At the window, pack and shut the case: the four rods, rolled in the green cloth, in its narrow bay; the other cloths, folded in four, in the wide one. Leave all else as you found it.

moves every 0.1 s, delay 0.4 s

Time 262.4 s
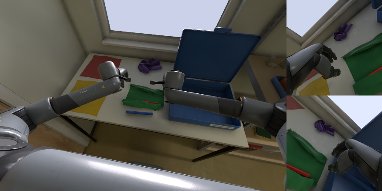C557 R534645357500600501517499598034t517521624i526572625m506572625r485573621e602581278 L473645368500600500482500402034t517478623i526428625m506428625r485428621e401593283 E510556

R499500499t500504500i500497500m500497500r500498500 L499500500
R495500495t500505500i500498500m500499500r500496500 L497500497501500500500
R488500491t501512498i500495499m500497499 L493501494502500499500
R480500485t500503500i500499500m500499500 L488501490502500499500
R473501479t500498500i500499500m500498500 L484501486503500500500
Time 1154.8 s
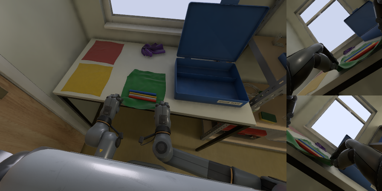C557 R521640323508565576507424565000t516539623i524549625m506548625r487547621e597612235 L472639333519565574485576437000t514459624i524451624m506451625r487452621e448609197 E510556

R502495510489500501500 L501495509489500503500e487511519
R502496510489500501500 L501497509490500503500e483512522
R502497509489500501500 L501498510490500503500e480512526
R502498509489501501500 L501498510489500503500e478511529
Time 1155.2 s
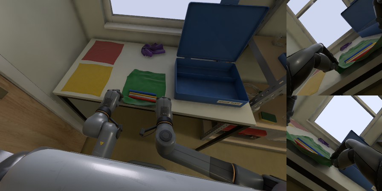C557 R523637327506578562508437578000t516539623i524550625m506548625r487547621e597612236 L472636337516578561482563424000t514459624i524451624m506451625r487452621e448612202 E510556

R501498510489501501500 L501498510489500503500e477509532
R502499510489500501500 L501499509489500502500e476508533
R502499510489500501500 L501499509489500502500e481507534
R502499509490500501500 L501499510490500503500e490506532
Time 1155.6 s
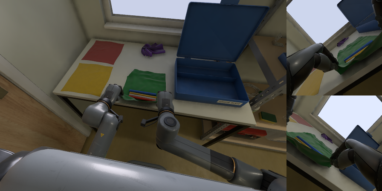C557 R524635330505587548509452587000t516539623i524550625m506548625r487547621e596612240 L472635340512587548479549416000t514459624i524451624m506451625r487452621e441617212 E510556

R502498508491500501500 L502499509491500503500e497505528
R502499506492500501500 L502499507492500502500
R501499505494500501500 L501499505494500501500
R500500503 L500499503497500501500
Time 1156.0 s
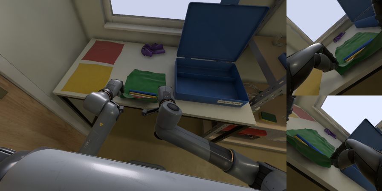C557 R524635334504594533510467594000t516539623i524550625m506548625r487547621e594612245 L473634344509594533477534409000t514459624i524451624m506451625r487452621e432621226 E510556

R500499501499500500500
R500499500
hold
hold
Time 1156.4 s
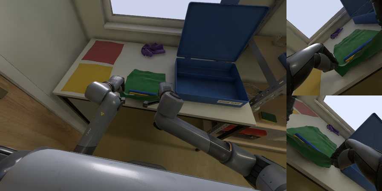C557 R525635336502598522510478597000t516539623i524550625m506548625r487547621e593611249 L473634347506597521477522405000t514459624i524451625m506451625r487452621e431622236 E510556

hold
hold
hold
hold
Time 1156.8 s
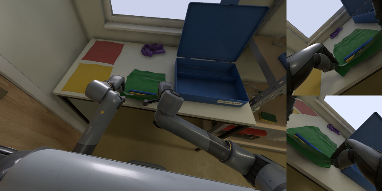C557 R525635337502598521510479597000t516539623i524550625m506548625r487547621e593611250 L473634347505598521476522405000t514459624i524451625m506451625r487452621e432623237 E510556

hold
hold
hold
hold
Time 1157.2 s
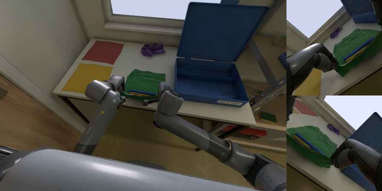C557 R525635337502598521510479597000t516539623i524550625m506548625r487547621e593611250 L473634347505598521476522405000t514459624i524451625m506451625r487452621e432623237 E510556

hold
hold
hold
hold
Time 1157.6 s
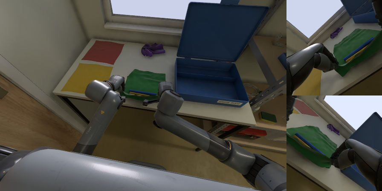C557 R525635337502598521510479597000t516539623i524550625m506548625r487547621e593611250 L473634347505598521476522405000t514459624i524451625m506451625r487452621e432623237 E510556

hold
R500500501498500500500 L500500501498500501500
R501500503496500500500 L501501502496500501500
R502501505494501501500 L501501505494500501500
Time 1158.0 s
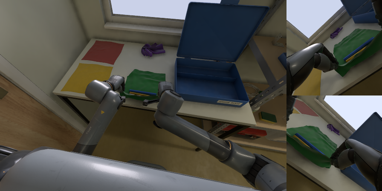C557 R525635337502598521510479597000t516539623i524550625m506548625r487547621e593611250 L473634347505598521476522405000t514459624i524451625m506451625r487452621e432623237 E510556

R502501506492501501500 L500501506492500502500
R501501507491500501500 L500501507491500503500
R502502508490500501500 L501503508490500503500
R503503508489500501500t504525489e496495515 L501503508489500502500
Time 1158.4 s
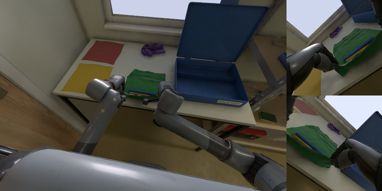C557 R525635337502598519510481598000t516539623i524550625m506548625r487547621e592611251 L473634347505598519476520405000t514459624i524451625m506450625r487452621e432623239 E510556

R502504508489500501500e495494516 L501503509489500503500
R502504509489500501500 L501504509489500503500
R502504509489500501500 L502505509489500503500
R502504509489500501500 L502505509489500503500
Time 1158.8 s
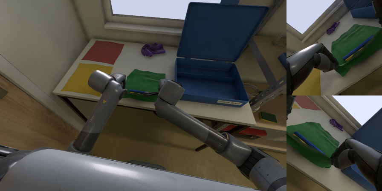C557 R526636340501600505511495599000t516540623i524550625m506548625r487547621e590610255 L474635350501600505476505403000t514459624i524451625m506450626r487452621e433623249 E510556

R501505509489500502500 L501505509489500503500
R501506509489500502500 L501506509489500502500
R501507509490500501500 L502507509489500502500
R502506508491500500500 L502507508491500502500
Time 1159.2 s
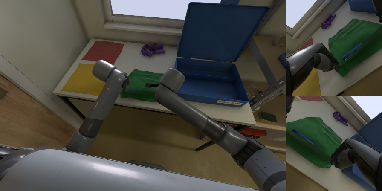C557 R527638343499599488511512599000t516540623i524550625m506549626r487547621e587608262 L474637353497599489476488404000t514459624i524451625m506450626r487452621e436622260 E510556

R501506507492500501500 L501506507493500502500
R501504505494500501500 L500505505494500502500
R500503503496500500500 L500503503496500501500
L500501501
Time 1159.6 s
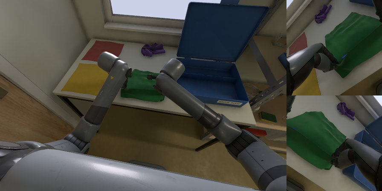C557 R527641346497596472510528595000t515541623i524550625m506549626r487547621e583606268 L475640356493596472476471407000t514459624i524451625m506450626r487452621e439620271 E510556

hold
hold
R500500500
hold
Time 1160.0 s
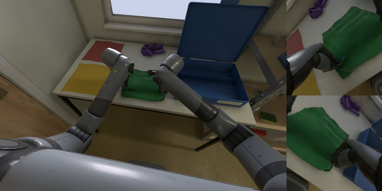C557 R527643348496593463510537592000t515542622i524550625m506550626r487547621e581604272 L475642358491593463477462410000t514458624i524451625m506450626r487452621e441618276 E510556

hold
hold
hold
hold
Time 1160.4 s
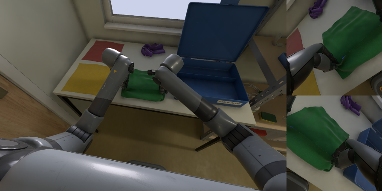C557 R527643348496593463510538592000t515542622i524550625m506549626r487547621e581604272 L475642359491593464477462410000t514458624i524451625m506450626r487452621e441617277 E510556

hold
hold
hold
hold
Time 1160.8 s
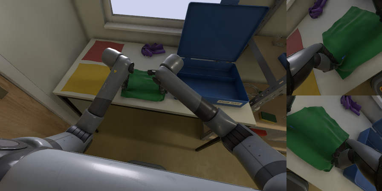C557 R528643348496593463510538592000t515542622i524550625m506549626r487547621e581604272 L475642359491593464477462410000t514458624i524451625m506450626r487452621e441617277 E510556

hold
hold
hold
R500500501 L501501501499500501500
